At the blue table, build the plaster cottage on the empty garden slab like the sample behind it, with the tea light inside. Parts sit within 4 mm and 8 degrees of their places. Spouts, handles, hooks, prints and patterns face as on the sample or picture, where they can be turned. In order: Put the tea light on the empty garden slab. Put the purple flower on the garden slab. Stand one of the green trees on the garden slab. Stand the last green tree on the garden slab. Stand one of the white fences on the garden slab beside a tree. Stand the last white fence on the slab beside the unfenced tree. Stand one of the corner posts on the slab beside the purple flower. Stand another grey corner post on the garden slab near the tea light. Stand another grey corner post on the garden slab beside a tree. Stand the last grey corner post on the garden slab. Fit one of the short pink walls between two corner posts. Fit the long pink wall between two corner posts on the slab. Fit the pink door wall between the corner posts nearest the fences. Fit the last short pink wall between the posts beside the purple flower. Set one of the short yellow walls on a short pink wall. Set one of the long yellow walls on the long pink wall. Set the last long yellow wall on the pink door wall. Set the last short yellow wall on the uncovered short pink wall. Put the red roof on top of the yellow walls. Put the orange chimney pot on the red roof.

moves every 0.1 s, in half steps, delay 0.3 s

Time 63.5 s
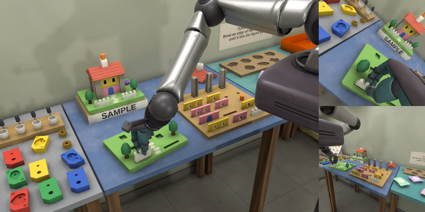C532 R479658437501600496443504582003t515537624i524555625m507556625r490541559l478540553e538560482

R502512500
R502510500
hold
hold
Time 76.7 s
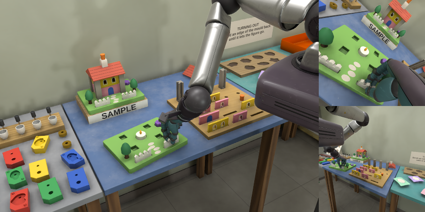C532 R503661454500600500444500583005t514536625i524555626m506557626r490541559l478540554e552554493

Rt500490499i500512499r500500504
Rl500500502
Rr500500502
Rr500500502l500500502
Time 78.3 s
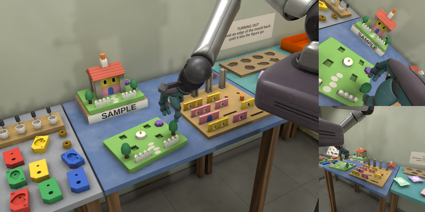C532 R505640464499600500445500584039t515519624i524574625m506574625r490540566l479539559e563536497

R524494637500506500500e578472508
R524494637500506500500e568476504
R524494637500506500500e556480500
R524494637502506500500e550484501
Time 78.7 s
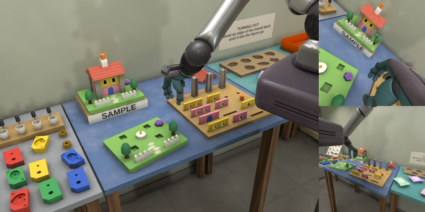C532 R508638486500600500448500585039t515519624i524574625m506574625r490540566l479539559e579528500

R524494635502506500500
R524496633502506500500
R521508621
R519524604500504502500e514526510
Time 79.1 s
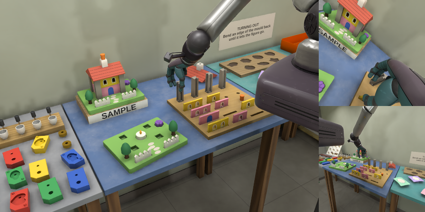C532 R512637509500600500451500587039t515519624i524574625m506574625r490540566l479539559e589524501

R514540570500504502500e506542514
R509548538e500550516
R504546514e494542512
R500536502e496536510
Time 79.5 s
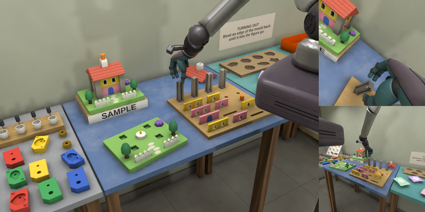C532 R515639529500600500453500588039t515519624i524574625m506574625r490540566l479539559e593524501

R500520498
hold
hold
hold
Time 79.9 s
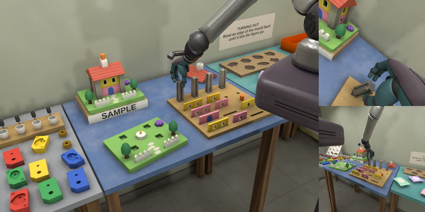C532 R516646532500600500454500589039t515519624i524574625m506574625r490540566l479539559e593531503

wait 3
R500500498
hold
hold
Rt500505500i500495500m500495500
hold
Rt500505500i500496500m500495500
Rt500504500i500496500m500495500
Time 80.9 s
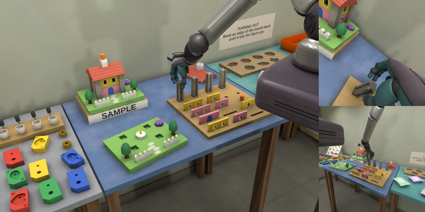C532 R515647532500600500454500589039t515520624i524574625m506573625r490540566l479539559e593533503

Rt500504500i500496500m500495500
Rt500504500i500496500m500495500
Rt500504500i500496500m500495500
Rt500504500i500496500m500495500
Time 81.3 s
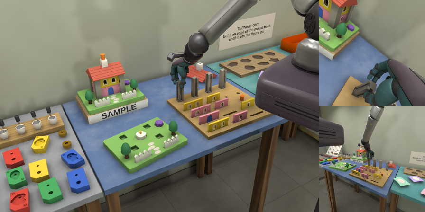C532 R515647532500600500454500589026t515526624i524568625m506566626r490540566l479539559e593533503

Rt500499500i500495500m500499500
Ri500497500
Rt500506498i499499499m500497498
Rt501511497i499499499m500495498r500500497l500500497
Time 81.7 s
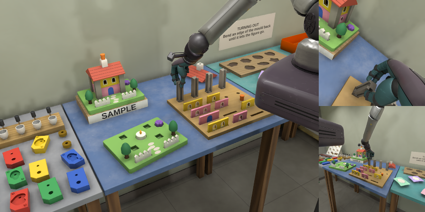C532 R515647532500600500454500589019t515528625i524564625m506562626r490540566l479539559e593533503

R500494498t501508499i499500500m500497499
R500486498t501506499i500498500m500497499r500500497
R498472494t500505499m500496499r500500497l500501498
R494460486i500497499r500501498
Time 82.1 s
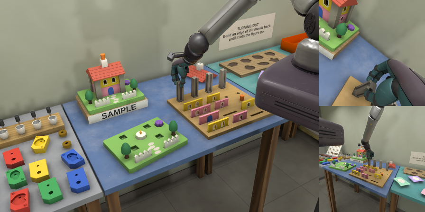C532 R515647532500600500454500589018t515529624i524563625m506561625r490540564l479539557e593533503

R479454469500498500500
R462456443500494498500t500506498r500501498l501500499e476468489
R446462421500492498500t500508498e462478489
R431470402500490500500m499496498r500501498l500500498e448488489
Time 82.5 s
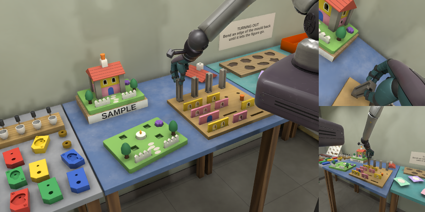C532 R515643531499600500454500589018t515529624i524563625m507561626r490540561l478540555e593530503

R425476392500490500500r500501498l500501498e436494488
R421482386500490500500i499497499m500495498e430500488
R423486386500490500500e424506486
R423492388500490500500e422510484
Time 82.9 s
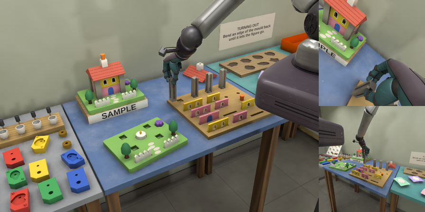C532 R506637518500600500450500587018t515529624i524563625m506561626r490541559l478541553e588525501

R425496392500490500500e417516480
R429502396500492500500e417522478
R437510408500492500500
R450522423
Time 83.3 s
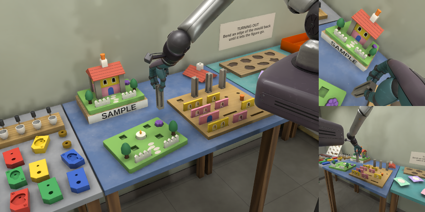C532 R494635502500600500446500584017t515529624i523563625m507561626r490542558l478541552e576525499

R466528447500496500500
R481528471
R494522488
hold
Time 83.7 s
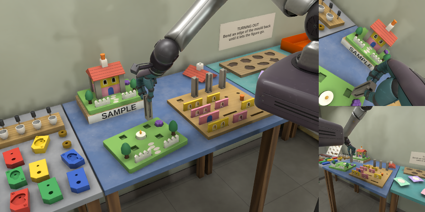C532 R482637485500600500442500581017t515529624i523563625m507561626r490542558l478541552e563529495

hold
hold
hold
hold
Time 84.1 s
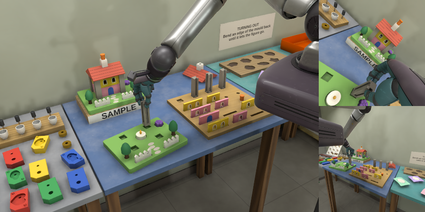C532 R480641483500600501442500581017t515529624i523563625m507561626r490542558l478541552e559533494

hold
R504498500
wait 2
R504500502500490502500
R504502500502484502500
R506504502502484502500
R504504500
R504506500
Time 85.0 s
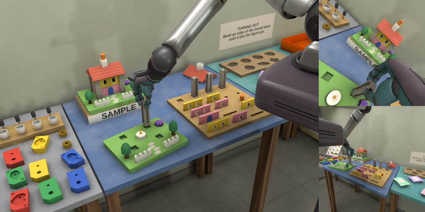C532 R480641483500600501439500580017t515529624i523563625m507561626r490542558l478541552e559533494

R502506498
R502506498
R502506500
R504508500
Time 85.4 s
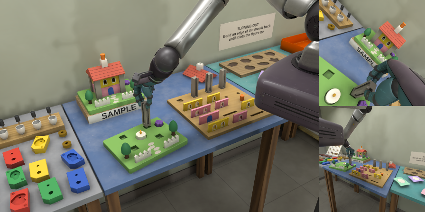C532 R481642483499600501435499576017t515529624i523563625m507561626r490542558l478541552e560533495

R504508500e498514502
R502510500e500516504
R502510500
R502512502
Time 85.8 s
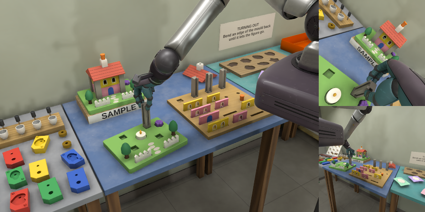C532 R481644483499600501435499576017t515529624i523563625m507561626r490542558l478541552e560534495

R502512500
R502508500
hold
hold
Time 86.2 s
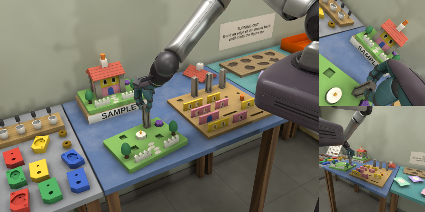C532 R481646483499600501435499576017t515529624i523563625m507561626r490542558l478541552e560536496

Rt499505499i500498499m499496498
Rt500502500i500499500m500499500
Rt500499500i500501500m500501500
Rt500497500i500503500m500504500
Rt500495500i500505500m500505500
Rt500490500i500509500m500512500r500500502l500498502
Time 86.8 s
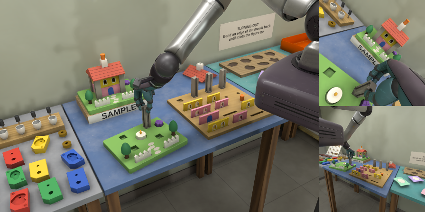C532 R481647483499600501435499576018t515528624i524563625m506561626r490542558l478541552e559537496

Rt500494500i500508500l500498503
Rm500506500r500499506l500499502
Rl500500502
Rr500499505
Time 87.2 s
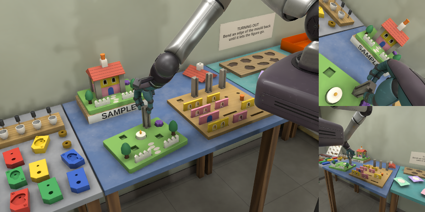C532 R481647483499600501435499576030t515523625i524568625m507568626r490542558l478541553e559537496

Rr500500502l500500502
R502490500r500500501
R504480502r500500501l501500502
R510466510
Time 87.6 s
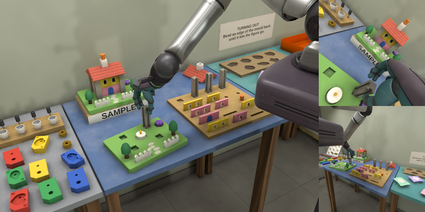C532 R481647483499600501435499576039t515519624i524573625m507574626r490541565l478540556e559537496

R523456519500502500500l500500502
R541456543500506500500e552460513
R562462564500508500500e568460516
R578474586500510500500l501500501e583466520
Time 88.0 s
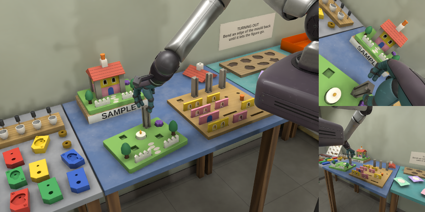C532 R481644484499600501435499576039t515519624i524574625m507574626r490540566l479540558e560535496

R589482596500510500500e589468518
R593490601498512500500e590472515
R595494601498512500500e588476512
R595494601498512500500e586480508
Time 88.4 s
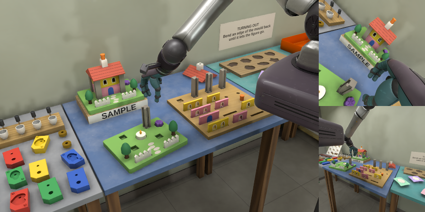C532 R489638493499600501438498578039t515519624i524574625m507574626r490540566l478539559e570528498

R595496601500512498500e580480504
R593496601500512500500e576484502
R591500599500510500500e568488500
R589504596500510500500e562492498
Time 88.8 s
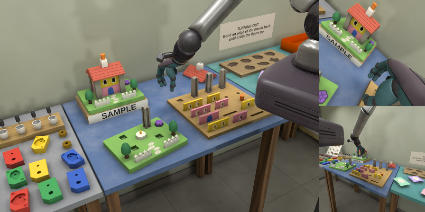C532 R504637510499600500443499582039t515519624i524574625m507574626r490540566l479539560e585524500

R585506592500510500500e554498498
R578514584500510500500e546506501
R568524572500508500500e536516505
R549538551500506500500e524534511
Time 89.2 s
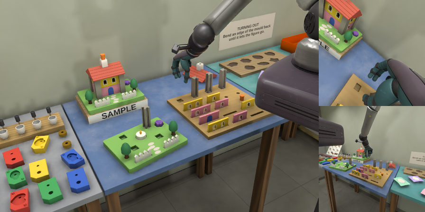C532 R519637526500600500449500586039t515519624i524574625m507574626r490540566l479539560e597521500

R529546529e514542514
R514544512e506544514
R506534502e502534510
R502518500e500522506
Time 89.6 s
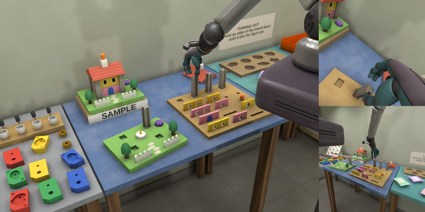C532 R530640538500600500452500588039t515519624i524574625m507574626r490540566l479539560e604523500

Re500514504
hold
hold
hold
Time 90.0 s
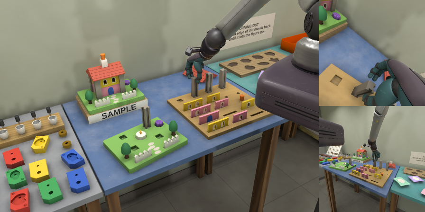C532 R533647541500600500453500589039t515519624i524574625m507574626r490540566l479539560e605529502

hold
hold
R500498496
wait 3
Rt500505500i500496500m500494499
hold
Rt500505500i500496500m500495500
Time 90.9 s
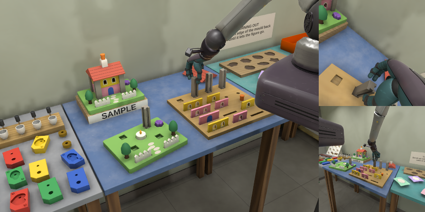C532 R532647541500600500453500588039t515519624i524574625m507574626r490540566l479539560e605530502

Rt500504500i500496500m500496500
Rt500504500i500496500m500496500
Rt500504500i500496500m500495500
Rt500505500i500496500m500495500
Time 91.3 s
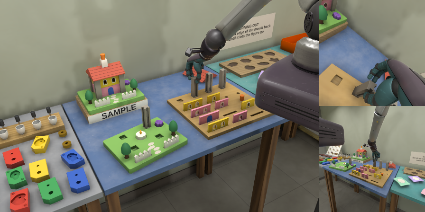C532 R532647541500600500453500588029t515525624i524569625m507568625r490540566l479539560e605530502

Rt500505500i500496500m500495500
Rt500500499i500496500m500499500
Rt500503499i500499500m500499499
R500500498t501509498m500497499r500500498l500500498
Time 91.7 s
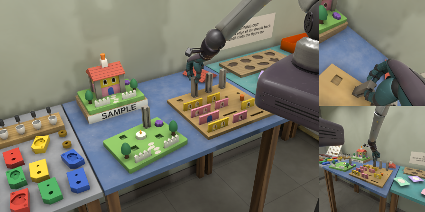C532 R532647541500600500453500588020t515529625i524565625m507563625r490540566l479539560e605530502

Rt501510498i499499499r500500497
R500498498i499497499m499496499l500500497
R500490498m499495498r500500497
R500480496i500496499r500500497l500500498
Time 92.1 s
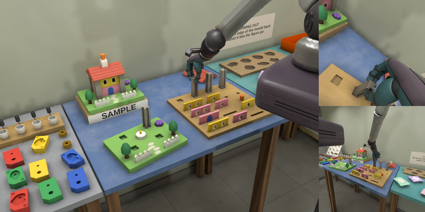C532 R532647541500600500453500588018t515530624i524564626m507562626r490540565l479540559e605530502

R490466494r500500497l500500498
R476456489
R445454480500498500500r500500497l500501498
R417460470e436474492
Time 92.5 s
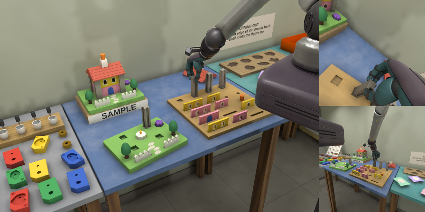C532 R532645541500600500453500589017t515530624i524564625m506562625r490540562l479540556e605529502

R391470461500496500500e422492496
R375478455500496500500t500507498r499501499l500501498e410504497
R367484450500494500500e402512495
R366488444500494500500e398516491
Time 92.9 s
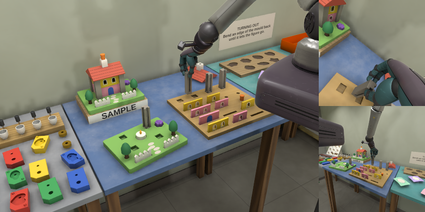C532 R525639538500600500453500588017t515530624i524564625m506562625r491540559l478540554e599523500

R370492438500494500500r500502499e402518487
R376492429502494500500e403520483
R384492415502494500500e409522481
R393492405500494500500
